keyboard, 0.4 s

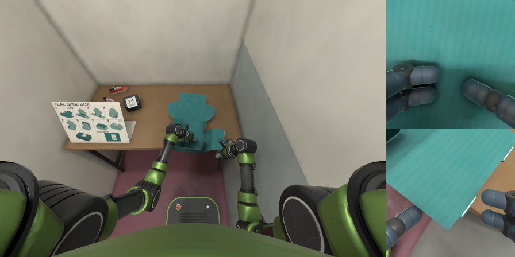R 185 765 353, -3 81 59, 73 -39 57, 58, tips 0 -37 137, 12 38 139, -12 38 139. L -40 852 441, -1 97 22, 100 3 -6, 23, tips 0 20 129, 12 -19 131, -12 -22 131. Base. Head 0 57. Camera 857, 0 84 54, 100 0 0

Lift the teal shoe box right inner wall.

R> a4 r70 s4 k2 e5 j2 thumb 0 -1 1 L> z4 middle 0 3 0
